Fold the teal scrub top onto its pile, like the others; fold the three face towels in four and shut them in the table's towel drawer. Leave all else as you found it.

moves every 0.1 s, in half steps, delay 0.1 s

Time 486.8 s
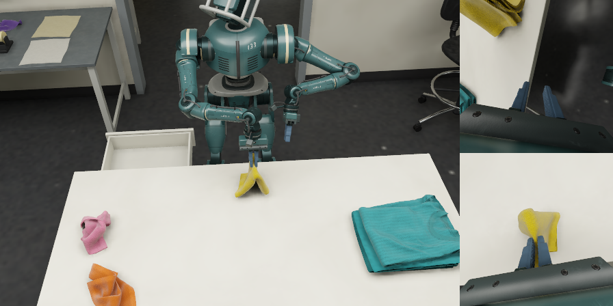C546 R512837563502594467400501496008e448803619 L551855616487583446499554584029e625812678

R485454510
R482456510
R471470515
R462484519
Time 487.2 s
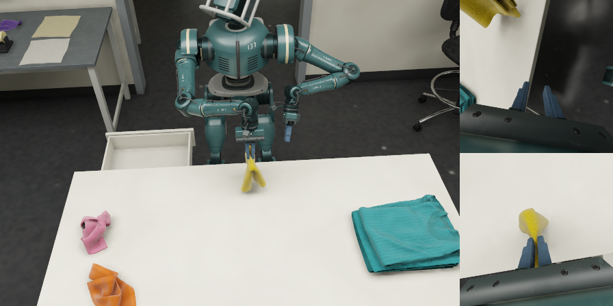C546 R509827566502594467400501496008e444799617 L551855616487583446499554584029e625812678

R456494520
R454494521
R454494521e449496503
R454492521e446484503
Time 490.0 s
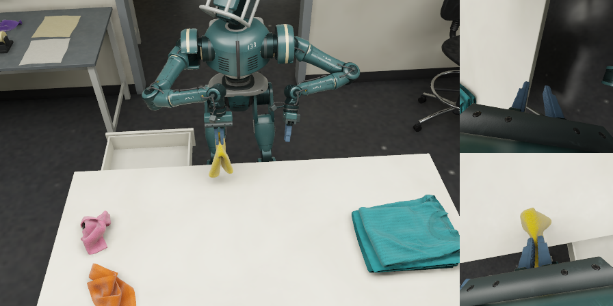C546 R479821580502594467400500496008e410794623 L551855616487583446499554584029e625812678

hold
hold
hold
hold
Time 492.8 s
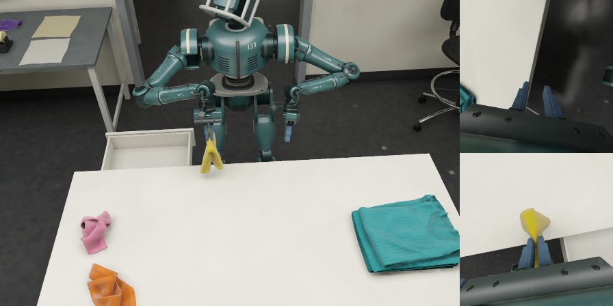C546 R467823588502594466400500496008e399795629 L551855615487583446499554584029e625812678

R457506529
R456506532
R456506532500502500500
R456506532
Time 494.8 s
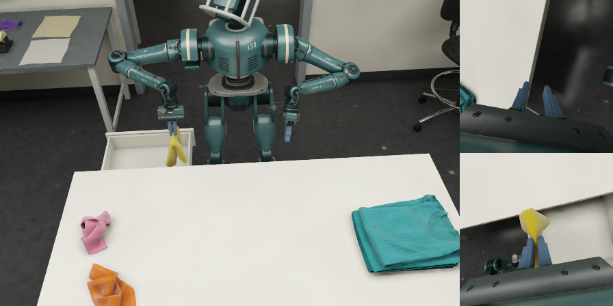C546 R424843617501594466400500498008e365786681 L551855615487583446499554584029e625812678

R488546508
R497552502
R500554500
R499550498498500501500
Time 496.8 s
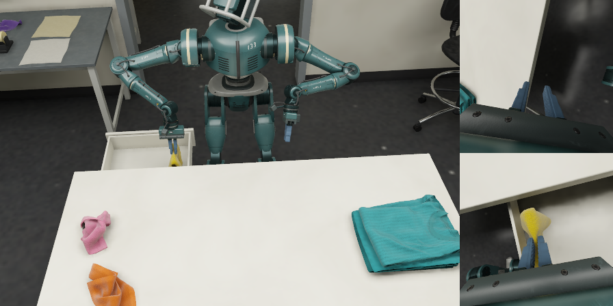C546 R422872618501594465400500498008e366793680 L551855616487583446499554584029e625812678

hold
hold
hold
hold
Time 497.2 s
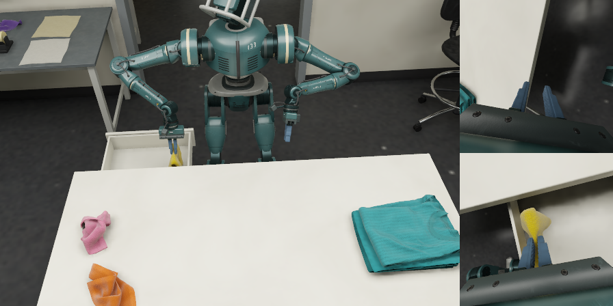C546 R422872618501594465400500498008e366793680 L551855616487583446499554584029e625812678

hold
hold
hold
hold
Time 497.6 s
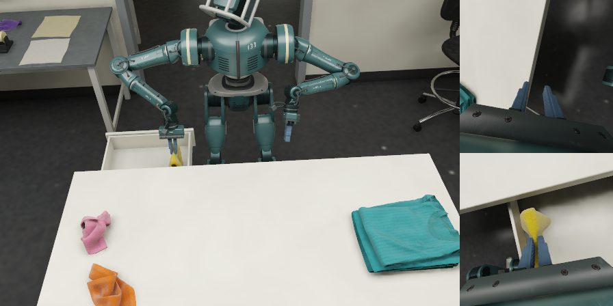C546 R422872618501594465400500498008e366793680 L551855616487583446499554584029e625812678

hold
hold
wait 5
R497502499
R492506498501500497500
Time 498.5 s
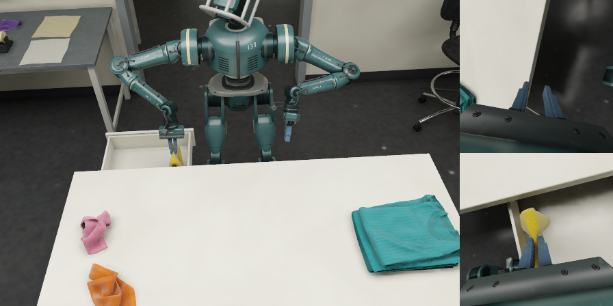C546 R422872618501594465400500498008e366793680 L551855616487583446499554584029e625812678

R487510499
R486512500499500496500
R484512498501500494500
R482514498501502494500
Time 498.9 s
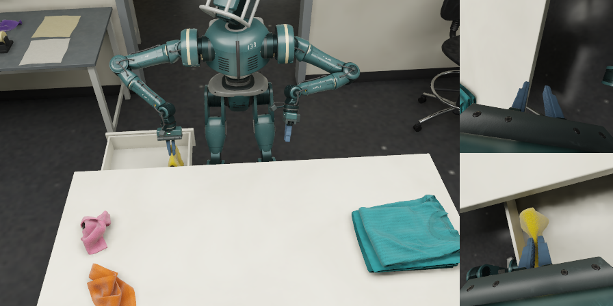C546 R419875618503594466400502497008e366792681 L551855615487583446499554584029e625812678

R480518499500502493500
R478520500500500493500
R474520498500500493500
R474520498500500493500
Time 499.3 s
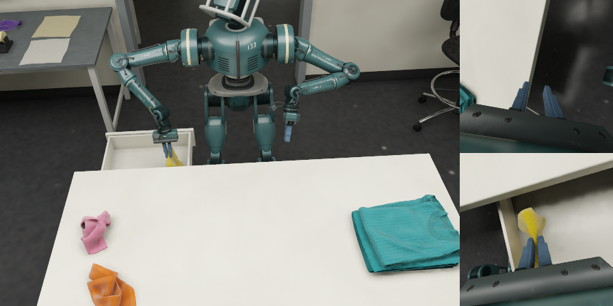C546 R415878617507594466400507498008e365790683 L551855616487583446499554584029e625812678

R473518499
R471518500501500494500
R471518500501500494500
R471518500501500494500
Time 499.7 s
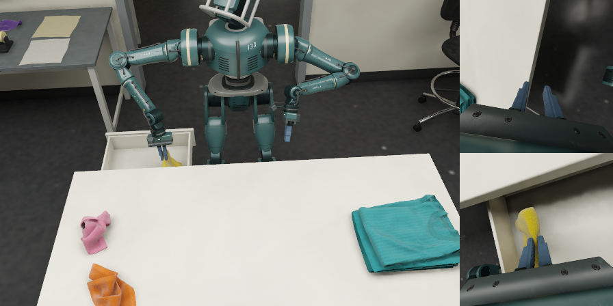C546 R409882617511593466401511498008e365789685 L551855616487583446499554584029e625812678

R471518500499500496500
R471520500498502494500
R473520499
R473520499501500497500
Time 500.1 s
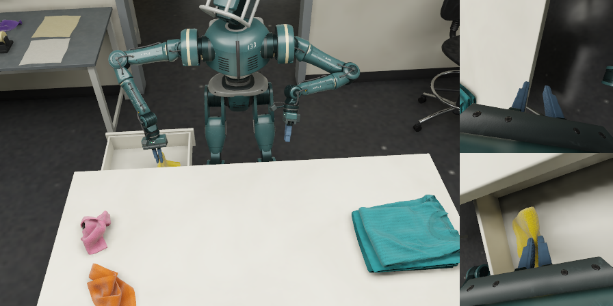C546 R403887617515593466401515498008e365788686 L551855616487583446499554584029e625812678

R474522501
R474522501
R474522501
R473522499
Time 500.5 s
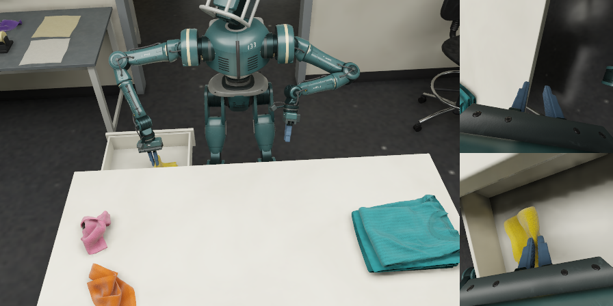C546 R398891616515593466401515497008e365789685 L551855616487583446499554584029e625812678

R473522499
R474522501
R476522500
R478522500
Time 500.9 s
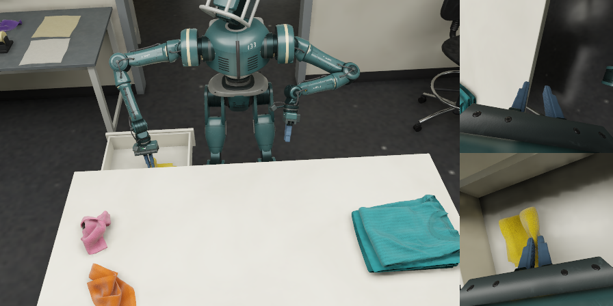C546 R392896616515593466401515498008e365791685 L551855616487583446499554584029e625812678

R480520499
R481518501
R483516500
R487514499
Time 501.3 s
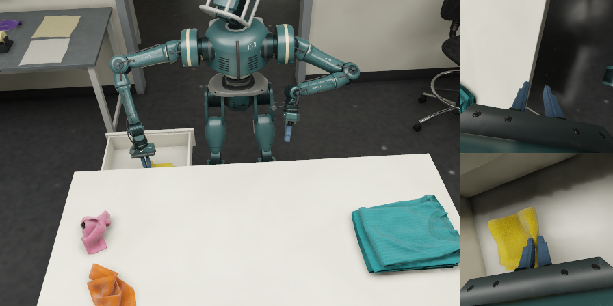C546 R388900616515593466401515498008e365793684 L551855616487583446499554584029e625812678

R490512500
R491510501
hold
hold
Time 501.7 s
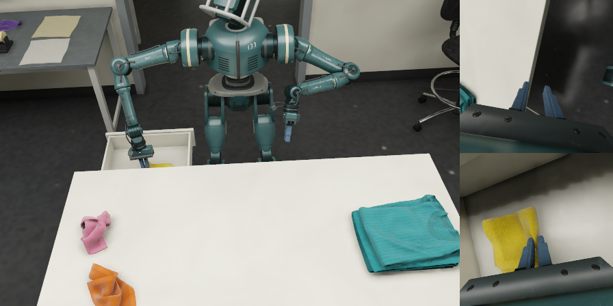C546 R386902616515593466401515498008e366794683 L551855616487583446499554584029e625812678

hold
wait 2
R497500499501500497506
R497500499502500499510
R496500501500500500504
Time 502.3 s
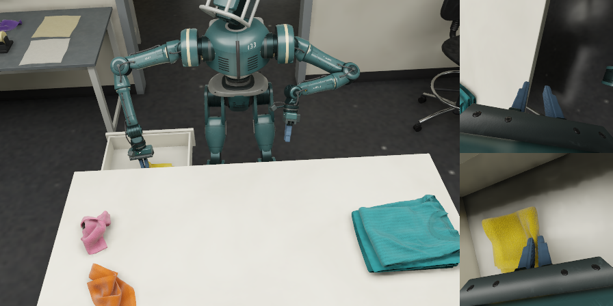C546 R385902616516593466401516498009e366794683 L551855616487583446499554584029e625812678

R496500501500500500503
R493500500
R494500499500500500507
R494502499
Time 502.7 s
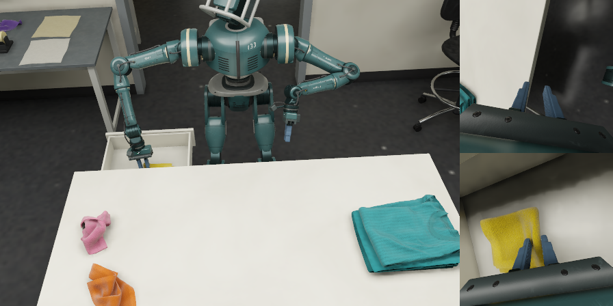C546 R384902616516593467401516498021e366794683 L551855616487583446499554584029e625812678

R496502501
hold
hold
hold
R498488501
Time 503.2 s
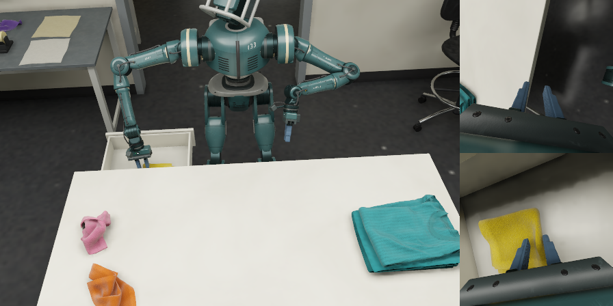C546 R384903616516593466401516498027e366794683 L551855616487583446499554584029e625812678

R496478501499500503500
R494466502500500507500
R494460502500500510503
R497450502500500510500
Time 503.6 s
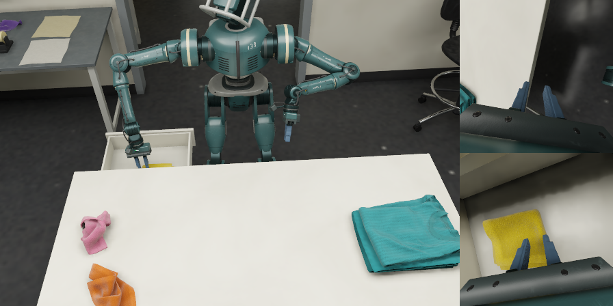C546 R383898617513593467401513498027e365791684 L551855615487583446499554584029e625812678

R502444503498500508500
R511438502500500507500
R517436500500500507500
R520434501500500507500
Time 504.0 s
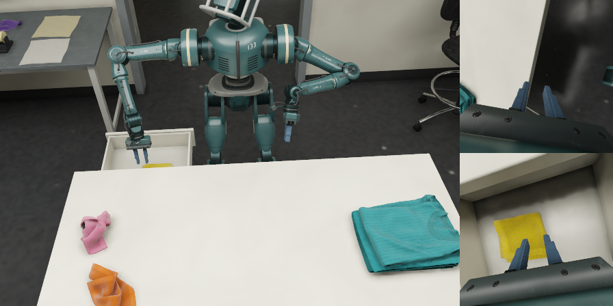C546 R384885617507594466400506498030e364784689 L551855616487583446499554584029e625812678

R520434501500500507503
R519434499500500507500
R519434497e502482521
R520436491499500503500
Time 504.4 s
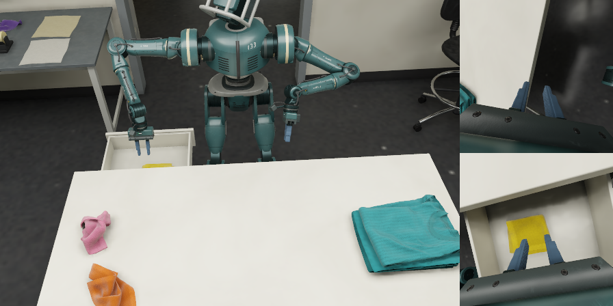C546 R388871617501594466400501498033e364777693 L551855616487583446499554584029e625812678

R520436484
R519436482
R521436481
R519436482
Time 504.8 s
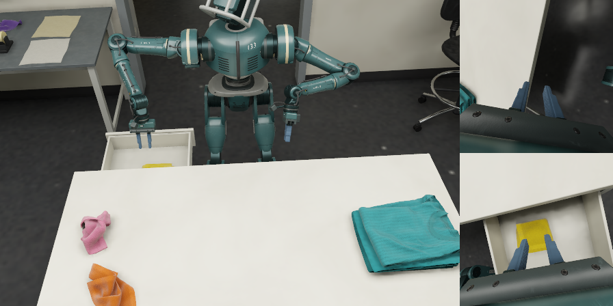C546 R392857615501594466400500498033e364774696 L551855615487583446499554584029e625812678

R518436480
R518440480
R519444482
R514450485
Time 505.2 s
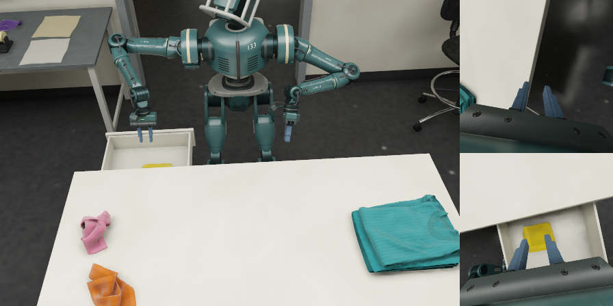C546 R396844611501594466400500498033e364774696 L551855616487583446499555584029e625812678

R513458487
R509466489
R507474493
R504486495
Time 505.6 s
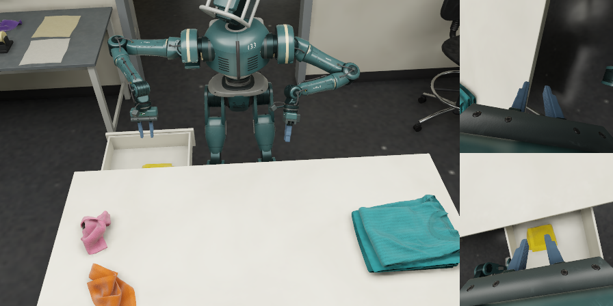C546 R398836608501594466400500498033e364775695 L551855615487583446499554584029e625812678

hold
R500500500
hold
B501500500
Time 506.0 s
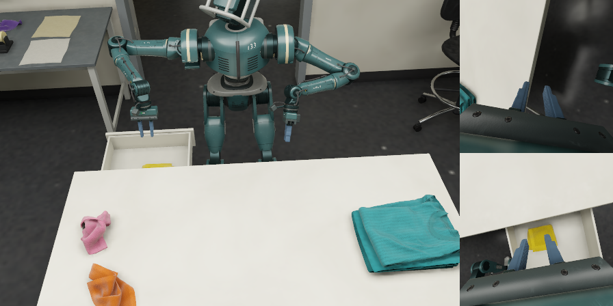C546 R398834608501594466400500498033e364776694 L551855615487583446499554584029e625812678

B507500500
B519501500
B533502500
B546503501
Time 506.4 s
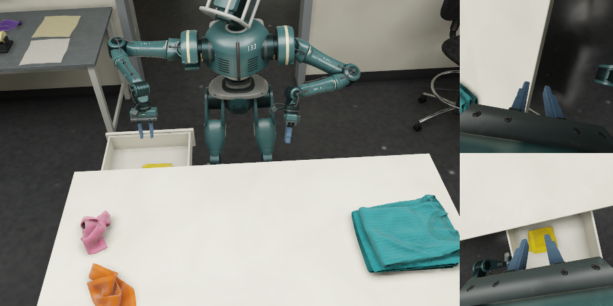C546 R399834604501594465400500498033e364776691 L551855611487583446499555584029e626812675

B555504501
B561504501
B564504501
B564504501
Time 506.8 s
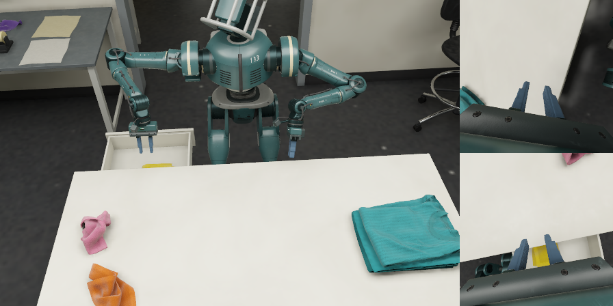C546 R401834580501594465400500497033e366776669 L553855587487583446498555584029e627812654

B560503501
B553503500
B543502500
B531502500
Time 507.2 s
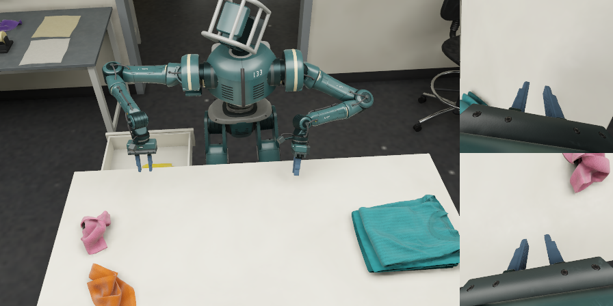C546 R403835555501594466400500497033e368776643 L555855563487583446498554584029e629812628

B517501501
hold
hold
hold
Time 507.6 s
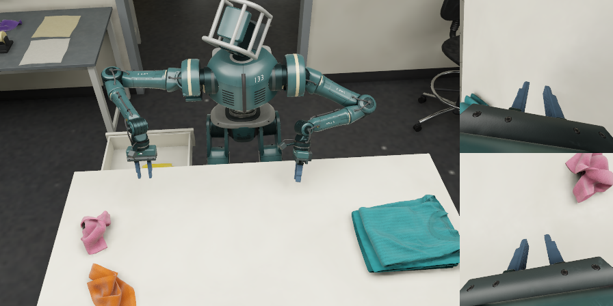C546 R404835548501594466400500497033e369776634 L556855557487583446498554584029e630812620

hold
hold
hold
R491504487500502500500
